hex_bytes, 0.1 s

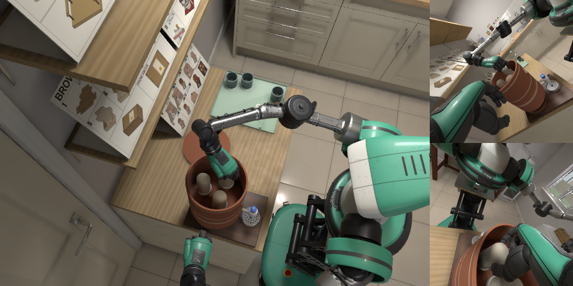R 40 1221 476, 0 100 0, 68 0 -73, 28, tips 14 17 124, 15 75 125, 6 45 63, -10 42 56, -22 42 51. L -46 1168 208, -11 95 29, -24 26 -94, 24, tips 15 -27 124, 23 -67 125, 6 -66 125, -10 -40 66, -22 -40 59. Base. Camera 1556, 0 90 43, 100 0 0

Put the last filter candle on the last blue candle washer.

8027FE81A800800800DDC800800800800800800800800800800800800800800800800800800800800800C08800800800800800800800800800800800800800800800800800800
